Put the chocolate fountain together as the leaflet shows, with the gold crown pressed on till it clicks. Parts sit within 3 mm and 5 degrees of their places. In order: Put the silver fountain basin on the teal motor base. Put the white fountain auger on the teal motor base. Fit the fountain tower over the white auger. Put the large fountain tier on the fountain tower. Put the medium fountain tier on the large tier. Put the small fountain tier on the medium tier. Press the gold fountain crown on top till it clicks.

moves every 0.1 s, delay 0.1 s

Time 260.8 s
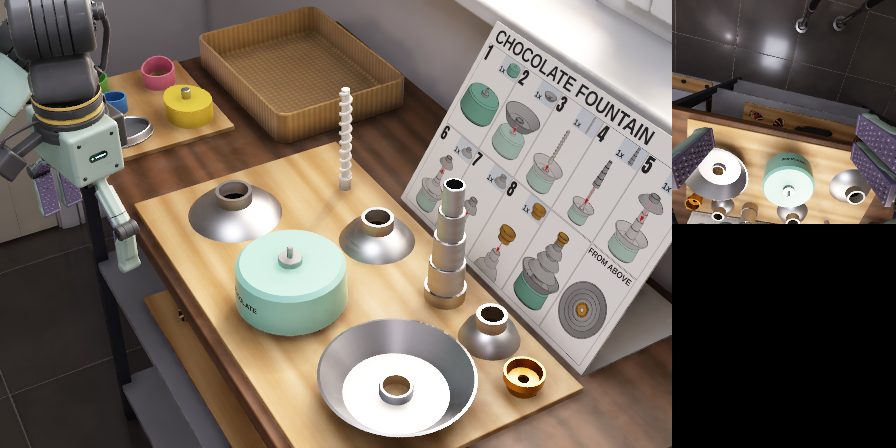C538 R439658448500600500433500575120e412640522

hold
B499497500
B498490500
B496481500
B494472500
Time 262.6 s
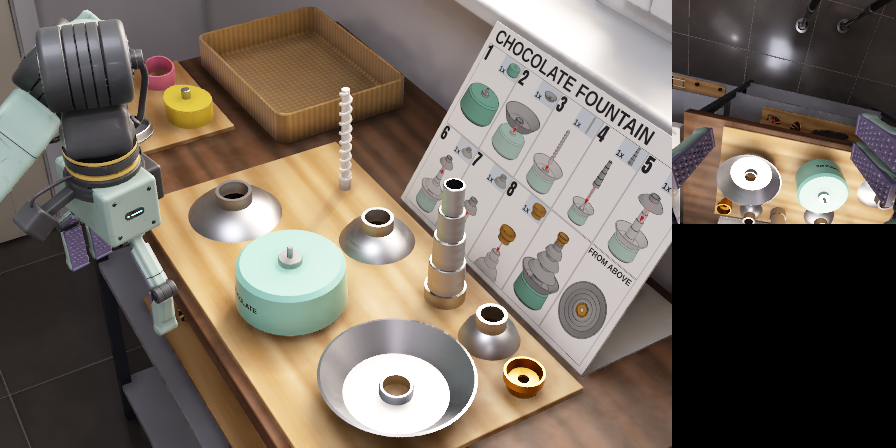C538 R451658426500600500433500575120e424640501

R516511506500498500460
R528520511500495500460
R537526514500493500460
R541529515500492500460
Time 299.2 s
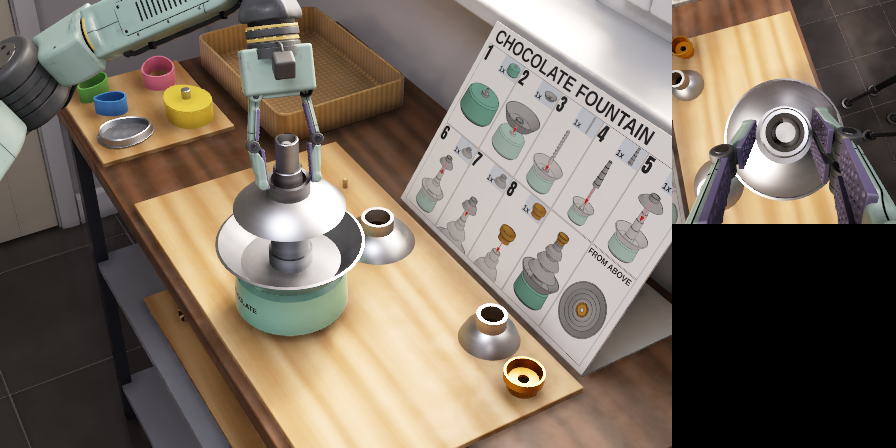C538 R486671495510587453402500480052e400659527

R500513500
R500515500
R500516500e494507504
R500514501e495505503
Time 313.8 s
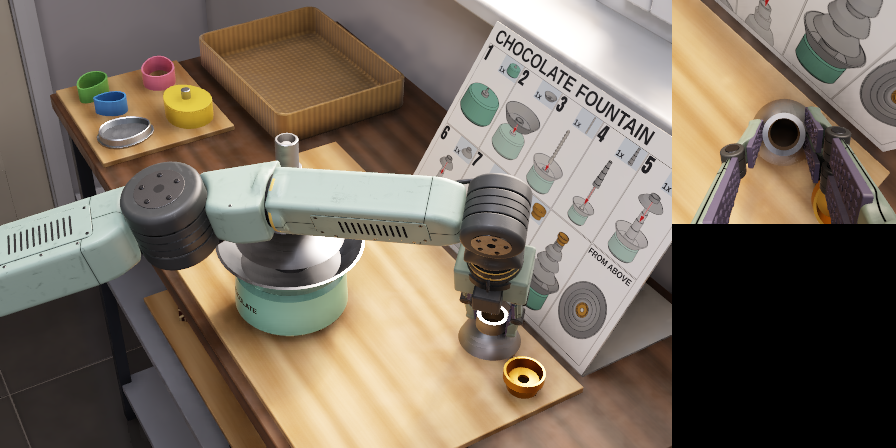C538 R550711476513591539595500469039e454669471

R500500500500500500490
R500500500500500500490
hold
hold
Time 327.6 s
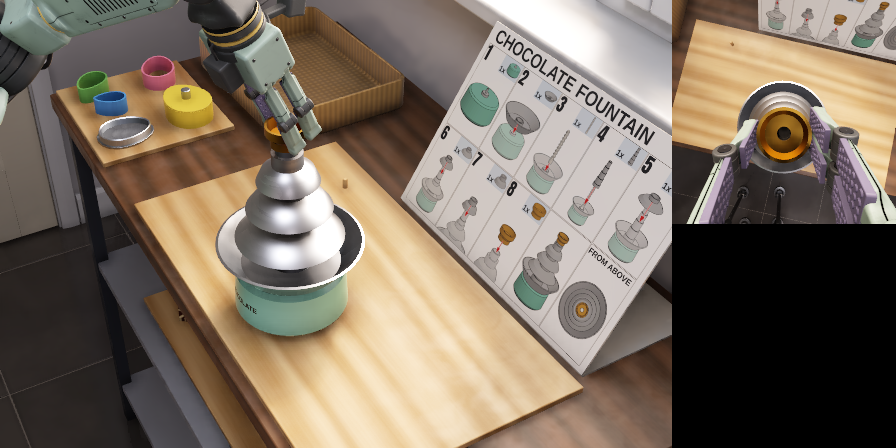C538 R486653494529592525566499425048e399641518

R501514501
R502517502
R502516502
hold
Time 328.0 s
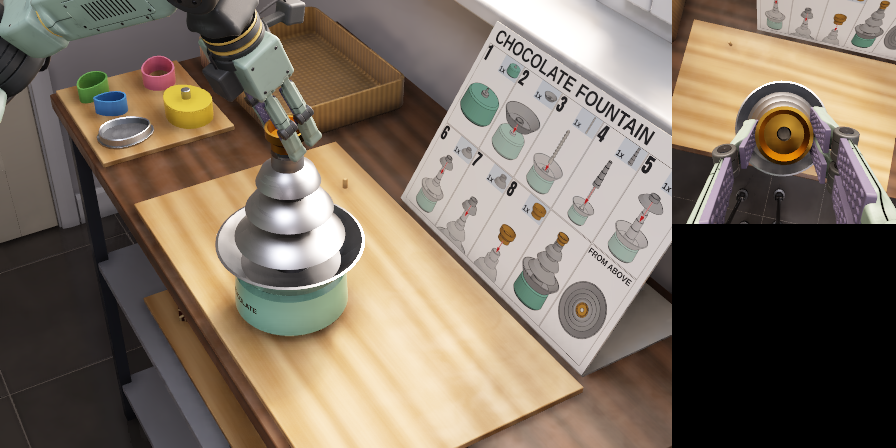C538 R486656494530592525566499425048e398642519

hold
hold
R501505501
R500502501
R500500500
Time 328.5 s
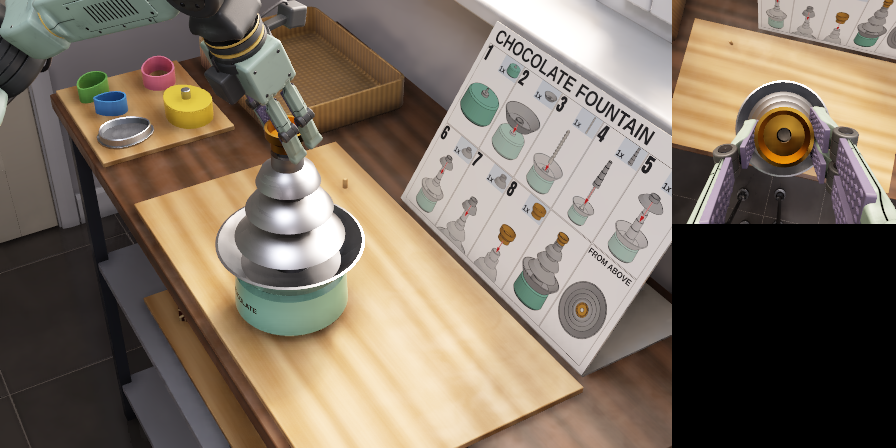C538 R486656494529592525567499425047e399642519

R500499500
hold
hold
R500499500500500499516
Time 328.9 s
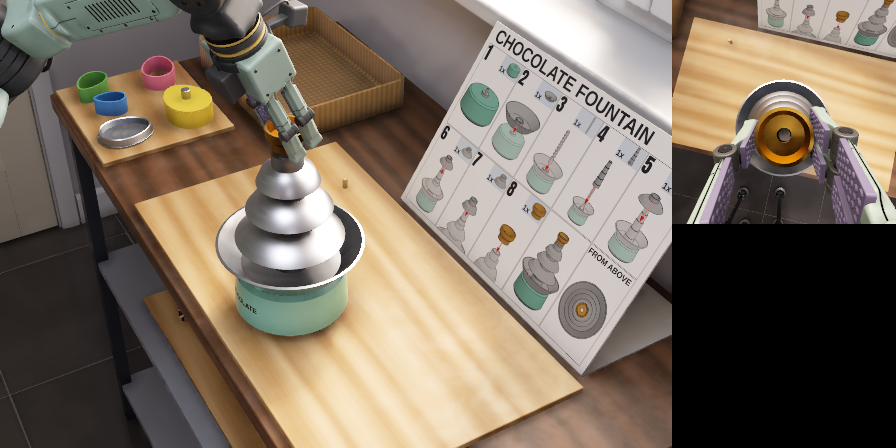C538 R486656494529592525566499425047e399642518

hold
hold
hold
R500500500
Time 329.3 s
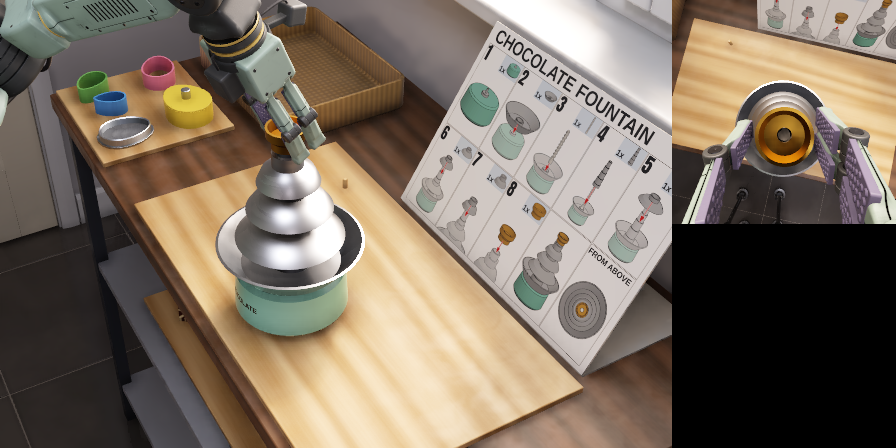C538 R486656494530592525566499425063e398642519

hold
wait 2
R497492498500500500536
R493483495
R483476488503500497500e492489496
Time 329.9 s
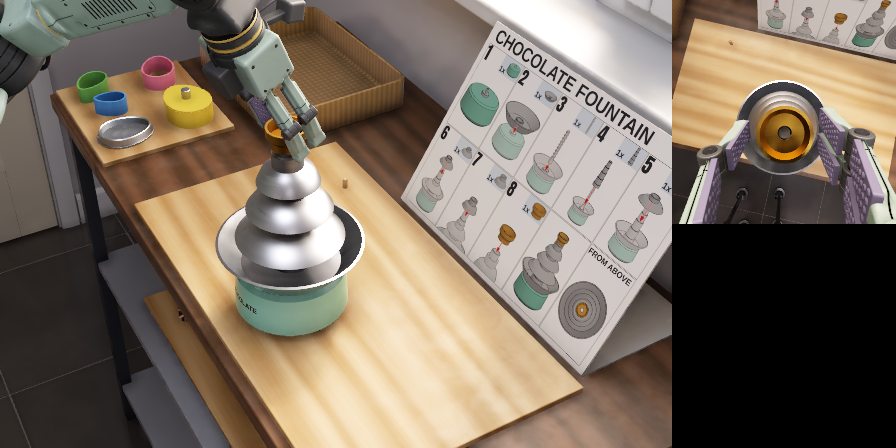C538 R485653494530592525566499425068e398641518

R474475483506500493500e482488498
R468480481509500490500e474489501
R466487480511500489500e472492503
R466495480510500489500e474495503
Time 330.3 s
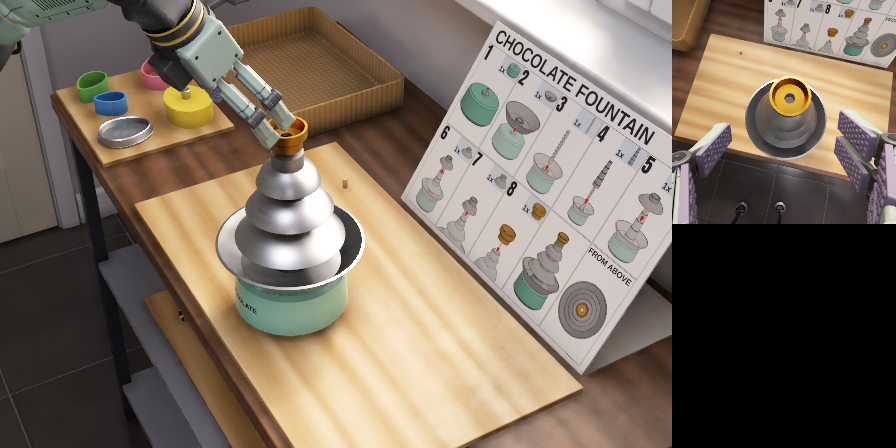C538 R474644487540585534566499425100e391636517

R468500480509500490500e477497503
R475502484507500493500e485498501
R483502489504500496500
R491502494
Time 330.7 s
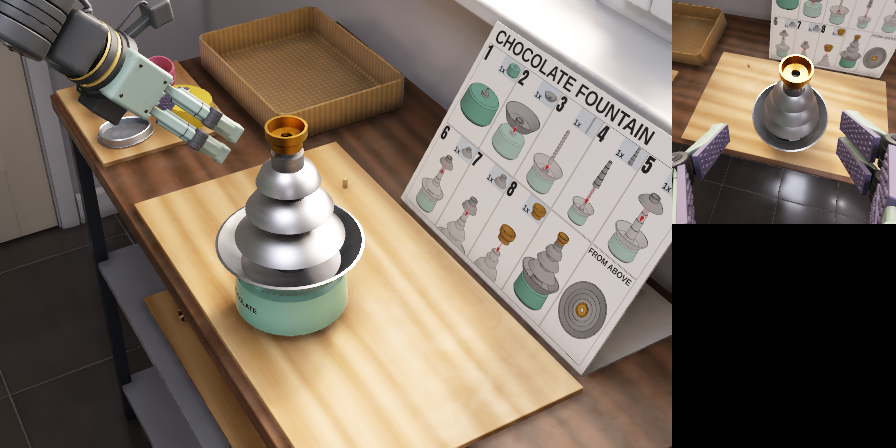C538 R462644479551574544566499425100e382635519

hold
hold
hold
hold
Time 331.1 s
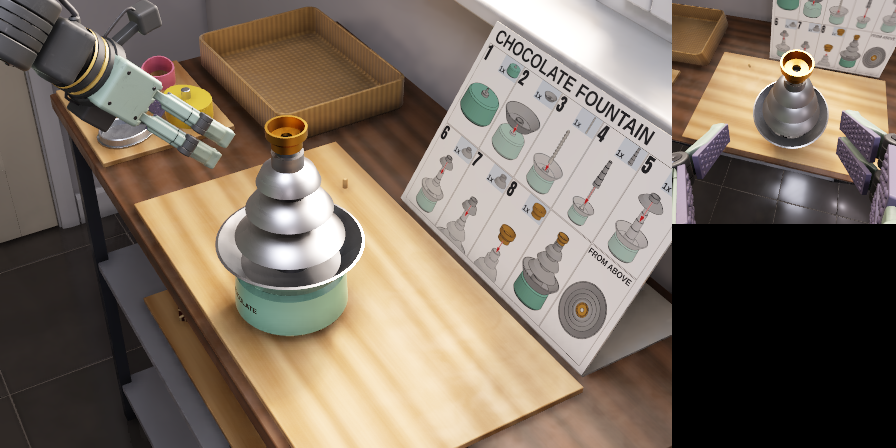C538 R460644478551573544566499425100e381635519

hold
hold
hold
hold
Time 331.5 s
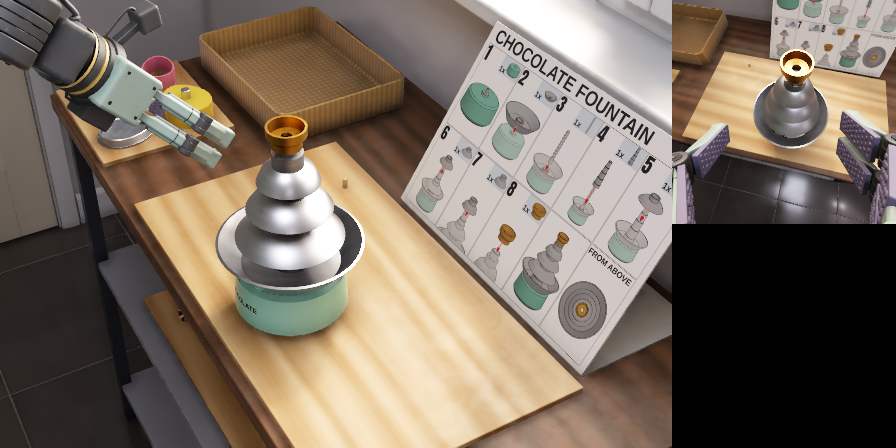C538 R460644478551574544566499425100e381635519

hold
hold
hold
hold
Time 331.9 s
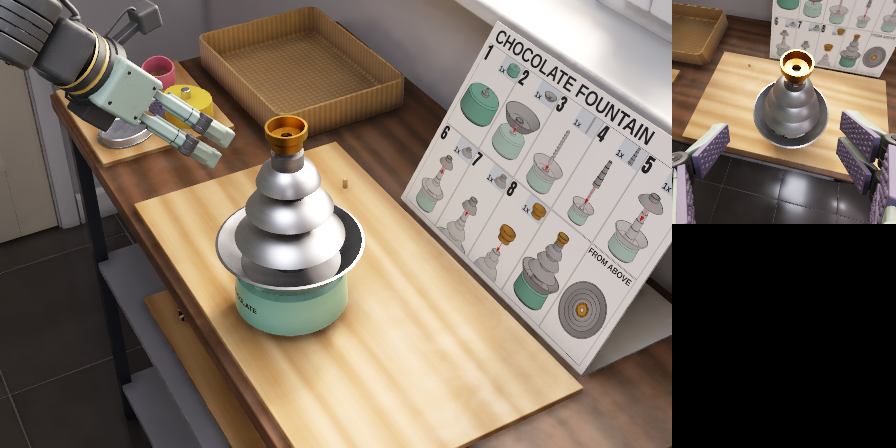C538 R460644478551574544566499425100e381635519

done
